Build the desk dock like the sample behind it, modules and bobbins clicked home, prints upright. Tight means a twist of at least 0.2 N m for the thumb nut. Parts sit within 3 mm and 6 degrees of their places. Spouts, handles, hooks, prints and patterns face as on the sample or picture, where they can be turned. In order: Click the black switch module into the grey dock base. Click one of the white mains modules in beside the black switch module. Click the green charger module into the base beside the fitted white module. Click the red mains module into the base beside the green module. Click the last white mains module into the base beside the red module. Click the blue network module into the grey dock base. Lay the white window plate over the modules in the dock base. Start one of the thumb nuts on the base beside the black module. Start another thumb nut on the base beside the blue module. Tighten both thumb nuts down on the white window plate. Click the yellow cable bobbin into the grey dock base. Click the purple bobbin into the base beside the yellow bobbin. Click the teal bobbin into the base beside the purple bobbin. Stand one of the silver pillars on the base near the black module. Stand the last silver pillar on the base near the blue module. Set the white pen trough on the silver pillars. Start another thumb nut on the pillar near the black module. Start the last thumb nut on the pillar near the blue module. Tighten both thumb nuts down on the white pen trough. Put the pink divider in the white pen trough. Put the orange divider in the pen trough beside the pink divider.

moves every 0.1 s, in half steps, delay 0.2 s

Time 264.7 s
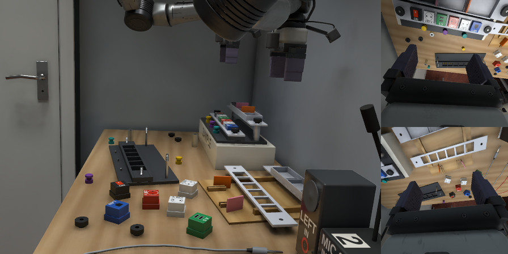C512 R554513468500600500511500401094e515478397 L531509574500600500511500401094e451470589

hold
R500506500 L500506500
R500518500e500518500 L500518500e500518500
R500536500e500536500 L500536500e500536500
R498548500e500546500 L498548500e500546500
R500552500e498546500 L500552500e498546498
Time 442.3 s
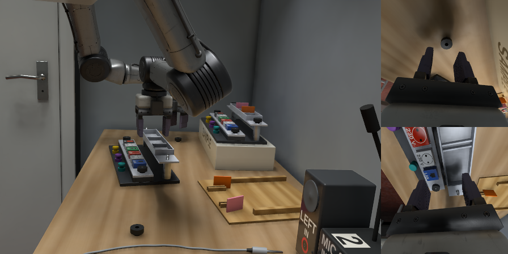C512 R475560500500600500595499532062e504515424 L489574600500600500584500446041e418515562

L502514500
R500500498
hold
R500500500500498500500
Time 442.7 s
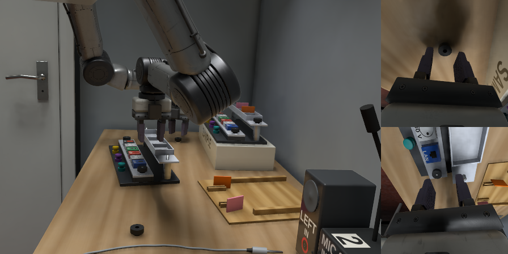C512 R475560489500600500595500533041e506515414 L490581598500600500592500461041e421517559

hold
hold
hold
hold
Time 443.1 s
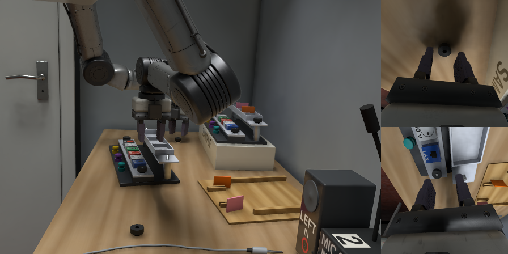C512 R475560489500600500594500534041e506515414 L490581599500600500592500461041e421517559

L500512500
L500526502
L500532500
L500526500500500500460
L500516500
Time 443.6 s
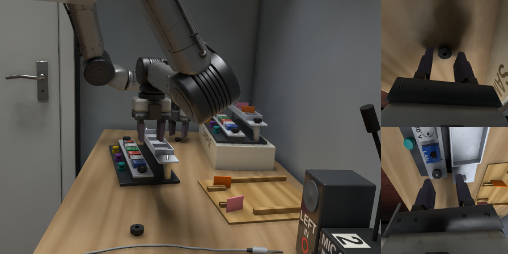C512 R475560490500600500594500534041e506515414 L490583599500600500592500461041e422517559

L500508500
hold
hold
hold
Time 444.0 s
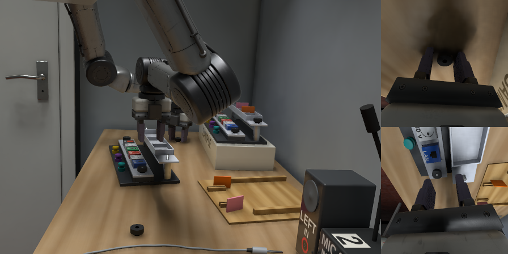C512 R475560490500600500594500534041e506515414 L490587599500600500592500461037e423518558

hold
hold
hold
L498478498500498500500
L495454492500492500500
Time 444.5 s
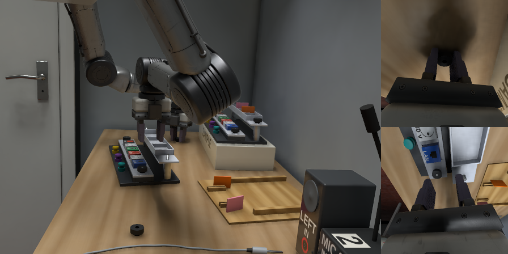C512 R475560489500600500594500534041e506515414 L490587599500600500592500461025e423518558

L478438474500468500500
L458432453500442500500e442526451
L445440433500426500500
L440452427500418502500
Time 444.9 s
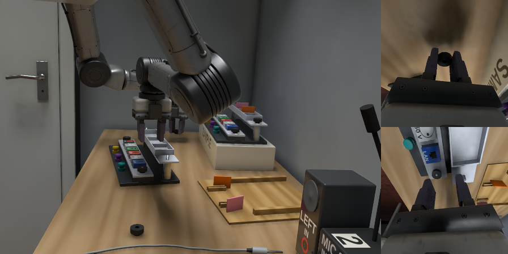C512 R475560490500600500594500534041e506515414 L488579596500600500596500471025e418519557

L440458427500414502500
L438460427500412500500
L436468423500420500500
L438480425498432502500
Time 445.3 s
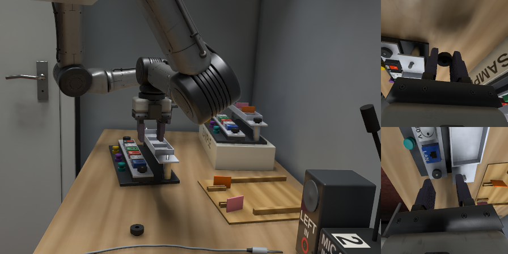C512 R475560490500600500594500534041e506515414 L475566580500600501594499535025e406525539

L452504444498458502500
L473522466500482502500
L487520485
hold
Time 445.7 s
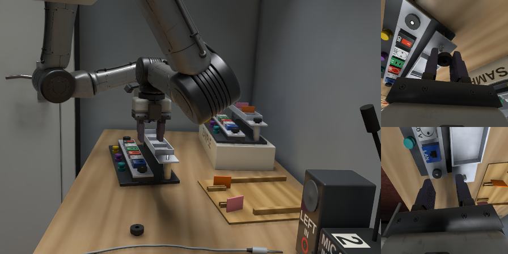C512 R475560489500600500594500534041e506515414 L463564567500600500572500569025e400528518

hold
hold
L502504500
L504508502
L504512502
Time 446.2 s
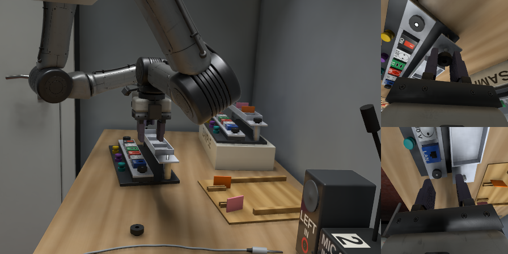C512 R475560490500600500594500534041e506515414 L462566565500600500571500570025e398528516

L502514502
L500510500
hold
hold
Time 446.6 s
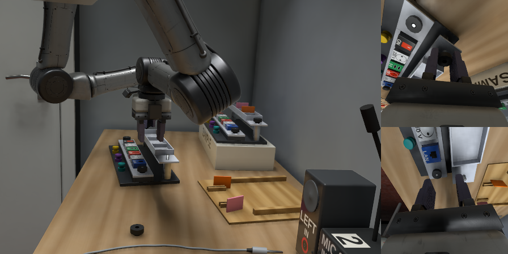C512 R475560490500600500594500534041e506515414 L463568566500600500571500570025e399528516

hold
L500508500
L500514500
hold
hold
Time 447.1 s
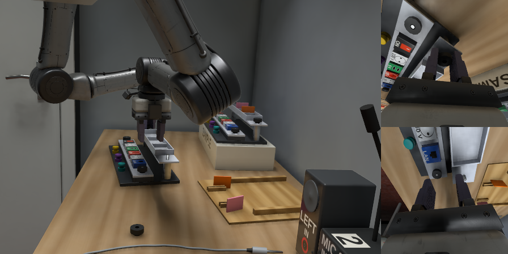C512 R475560489500600500594500534041e506515414 L463569566500600500571500570025e399528516

R501504482
R501508458500496500500
R502514426500488500500e521492435
R503518406500478500500
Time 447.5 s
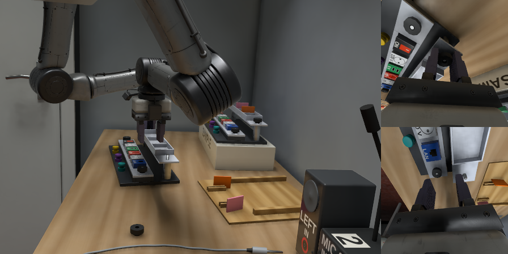C512 R475560488500600500594500534041e506515413 L463570566500600500571500570025e399528515

R506520392500468500500
R505520390500460502500
R505520388498458500500
R505522388498458500500
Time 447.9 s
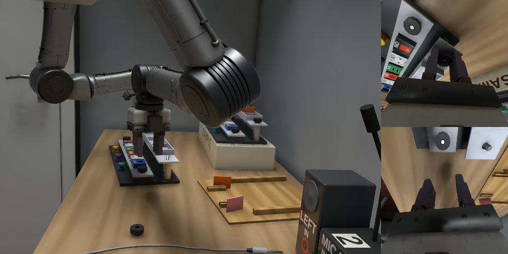C512 R475564470500600500588499548041e511513396 L463570566500600500572500570025e399528515

R505522388500458500500
R505520388500458500500
R505522390500460500500
R504524394498462500500e508450424
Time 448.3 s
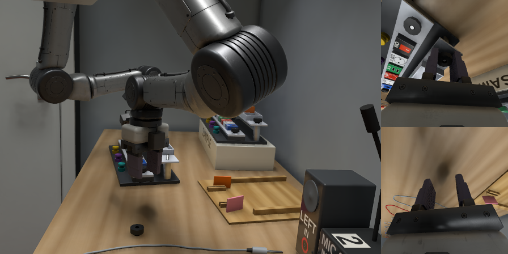C512 R477569443500600500566500575041e516505376 L463570566500600500571500570025e399528515

R502530402498470502500e501456436
R502534418500480502500e492468445
R503538442e489484463
R503534468
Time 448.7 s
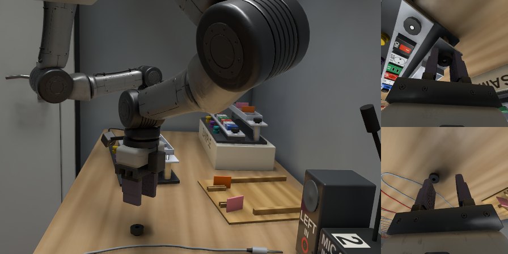C512 R477575421500600500545500589041e517495360 L463570566500600500572500570025e399528515

R501520488500500500500
hold
hold
hold
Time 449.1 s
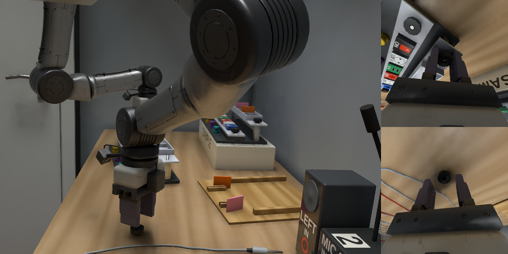C512 R478580415500600500543500590041e515493355 L463570566500600500572500570025e399528515

R500514500
R500528500
R498532500
R500526500500500498460
R500516500
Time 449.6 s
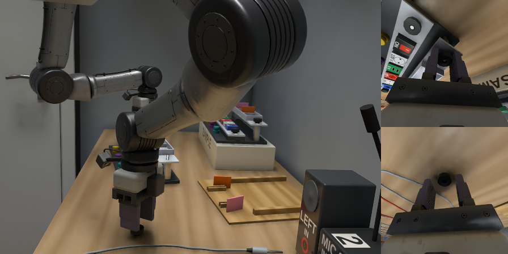C512 R478583415499600500543500590041e514494355 L463570566500600500572500570025e399528515

R500508500
hold
hold
hold
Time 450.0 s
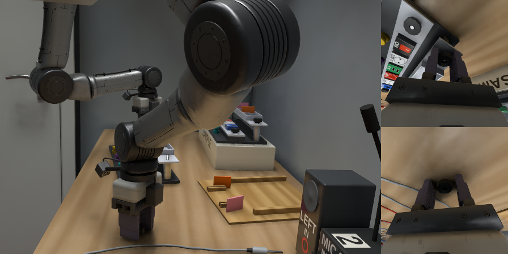C512 R477587415500600500543500590038e513496357 L463570566500600500572500570025e399528515

hold
hold
hold
R500480500
R501460508500496500500
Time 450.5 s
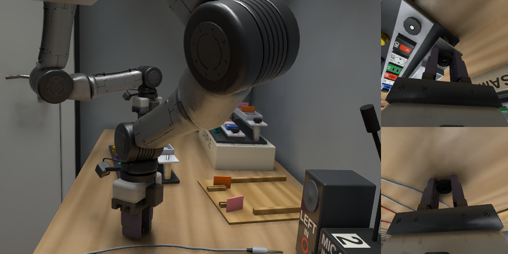C512 R477587415500600500543500590026e513496357 L463570566500600500572500570025e399528515

R505446535500480500500
R509442565500460500500
R512450579500442500500e558496583
R512464581498428500500
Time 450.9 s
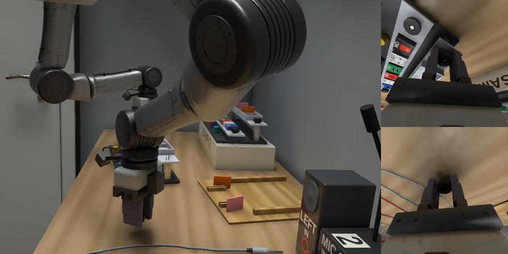C512 R478580418500600500538500593026e516494357 L463570566500600500572500570025e399528516

R512476581498422500500
R510480581500422502500
R510480579500424502500
R510478579500422500500
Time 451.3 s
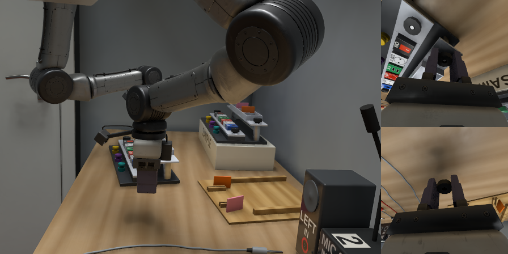C512 R480572435501600500489500599026e528493377 L463570566500600500572500570025e399528515

R512478579500422500500e530470605
R512480579500424500500e517476588
R510480581500422500500e515470589
R510480581500422500500
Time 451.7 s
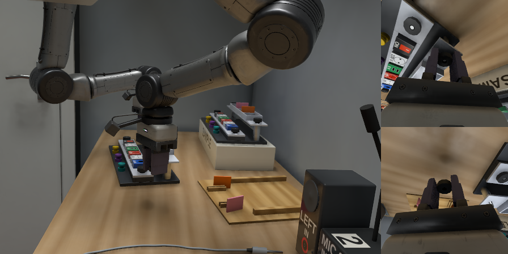C512 R482568450500600500442500581026e536487400 L463570566500600500572500570025e399528515

R512480581500422500500
R511482583500426502500
R511490589500438502500
R511500585502454500500
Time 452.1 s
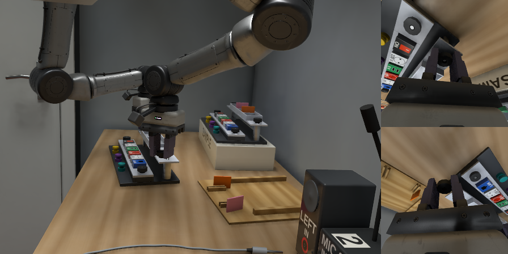C512 R485563469500600500405500530026e539479421 L463570566500600500572500570025e399528515

R507514563502474500500
R505524535
R501520512
hold
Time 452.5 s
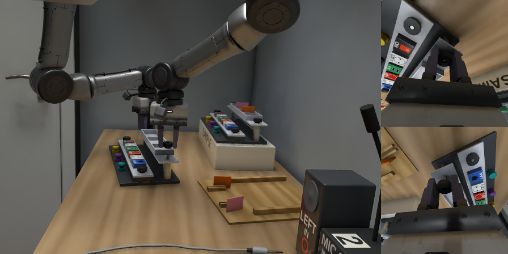C512 R487562485500600500400500496026e536473438 L463570566500600500572500570025e399528515

hold
hold
hold
R500504498
R500510498
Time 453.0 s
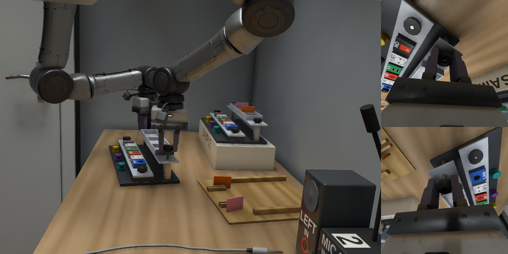C512 R487565488500600500400500495026e535475439 L463570566500600500572500570025e399528515

R500514498
R500514498
R500510500
hold
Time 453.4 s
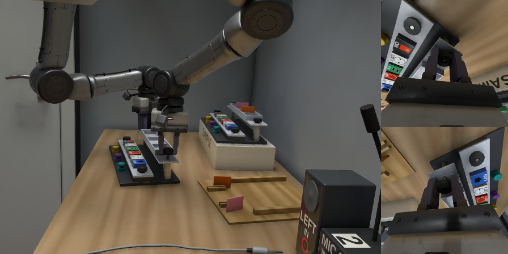C512 R487568487500600500400500495026e534476439 L463570566500600500572500570025e399528515

hold
hold
R500506498
R500512498
R500510500
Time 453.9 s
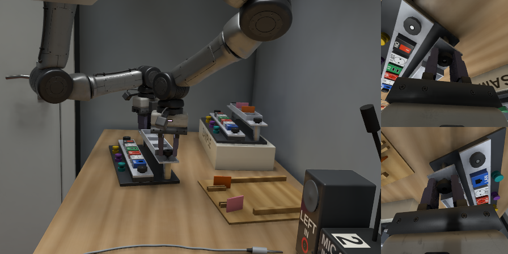C512 R487569488500600500400500495026e534477439 L463570566500600500572500570025e399528515

R500504500
hold
hold
R500502500500548500500e491546457 L498502500500548500500e467490542
R500502500500594500500 L498502500500598500500
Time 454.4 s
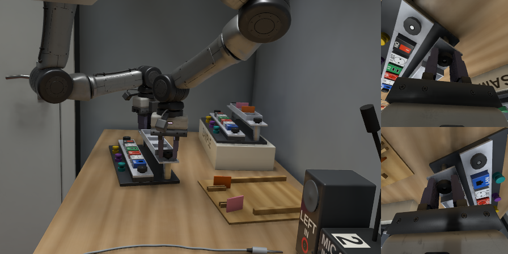C512 R487570487500600500400500495026e533477439 L463570566500600500572500570025e399528515

R500502500500616500500 L496502500500622500500
R500502500500616500500 L498502500500624500500
R500502500500618500500 L498502500500624500500
R500502500500612500500 L498502500500618500500
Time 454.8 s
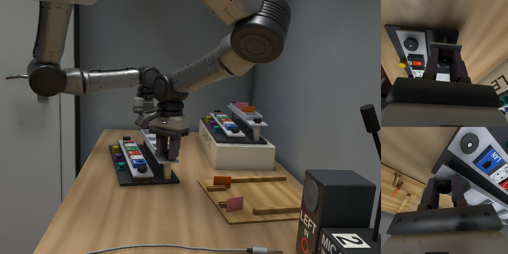C512 R487570488500600500417500556026e531487429 L463570566500600500600500509024e390525528

R500502500500586500500 L498502500500590500500
R500502500500556500500 L498502500500560500500
R500502500500542500500 L498502500500544500500
R500502500500538500500 L498502500500542500500
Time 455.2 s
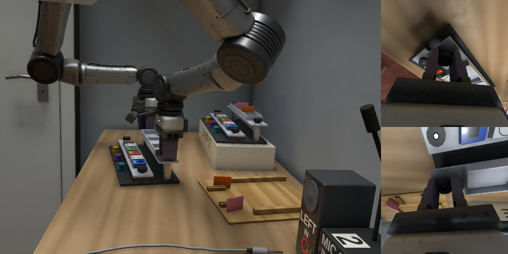C512 R487570488500600500474500597026e526497421 L463570566500600500580500440024e383517547

R500502500500538500500 L498502500500542500500
R500502500500544500500 L500502500500546500500
R500502500500570500500 L500502500500574500500
R500502500500600500500 L500502500500604500500
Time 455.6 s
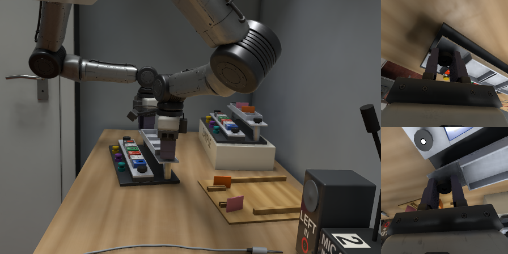C512 R487570488500600500499500600026e524501418 L463570566500600500561500421024e382513554

R500502502500614500500 L500502500500620500500
R500502502500616500500 L500502500500622500500
R500502500500616500500 L500502498500622500500
R502502500500616500500 L500502498500614500500
